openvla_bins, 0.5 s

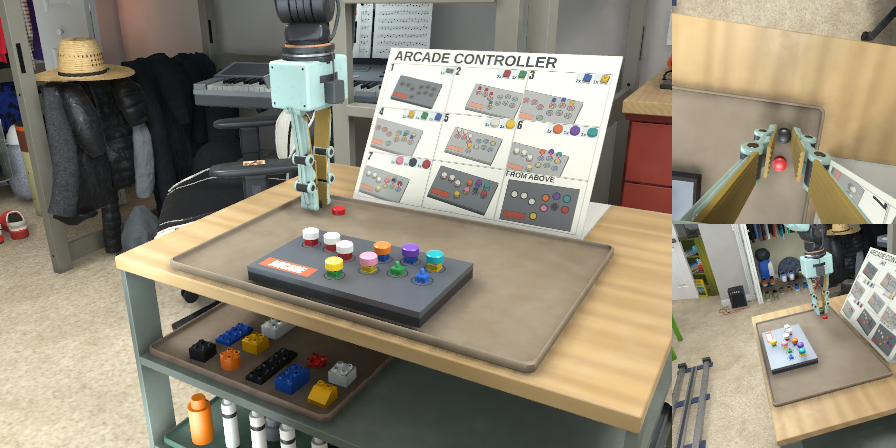R -37 -55 1204, 4 93 36, 56 -32 77, 23. Camera 418, -4 -93 -36

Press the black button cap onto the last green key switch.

142 102 72 128 128 128 0
